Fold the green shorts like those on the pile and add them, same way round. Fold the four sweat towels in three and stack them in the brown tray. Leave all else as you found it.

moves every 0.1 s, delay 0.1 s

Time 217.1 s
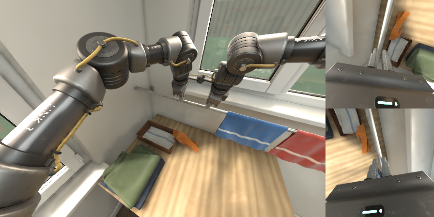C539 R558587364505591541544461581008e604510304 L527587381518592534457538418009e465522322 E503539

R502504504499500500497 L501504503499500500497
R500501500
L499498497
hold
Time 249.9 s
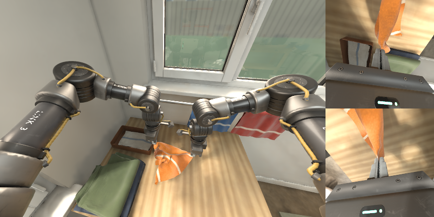C539 R540640325503600498522501598002e592545321 L488632338501600499479499402003e432539331 E503539

R498470486496499499500 L497469485496500500500e495476494
R498471486495500499500 L497470484496500500500e496471492
R499472486496500499500 L498471484496500500500e495471491
R499472486495500499500 L498471484495500500500e495475491
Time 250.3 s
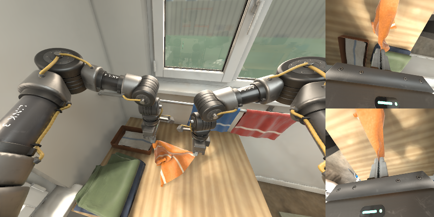C539 R539629320504600493521506598002e591533319 L487621332501600494479495402003e429530329 E503539

R499472485495500499500 L498471484495500500500
R497473486495500500500 L497472484495500501500
R497474485495500500500 L497473484495500501500
R497474485495500500500 L497474484495499501500
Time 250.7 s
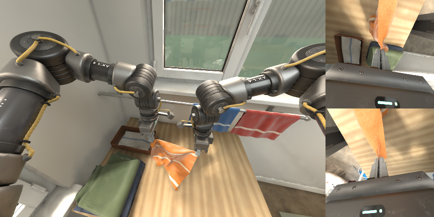C539 R538618314505599487522511597002e591526316 L486609325501599488479489403003e427521326 E503539

R498475485495500500500 L498475485495500500500
R498476485495499500500 L498476485495500500500
R498476485495499500500 L498476486495500500500e497480489
R498476484495500500500 L498477485495500501500e498476486
